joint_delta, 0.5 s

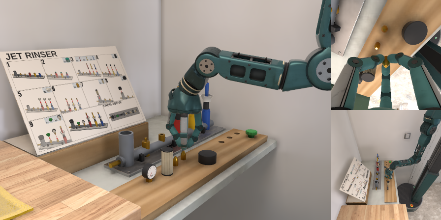R joints -41 -3 102 -12 -60 -161, 355 214 73, 0 0 -100, -91 -42 0, 9, tips 0 -12 151, 11 6 151, -12 7 151. Torso joints 830. Base. Camera -339 673 382, 84 -48 -25, -50 -87 0

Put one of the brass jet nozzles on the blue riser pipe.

R637550564460378541491t500517490i477487484m524486484 B500500500
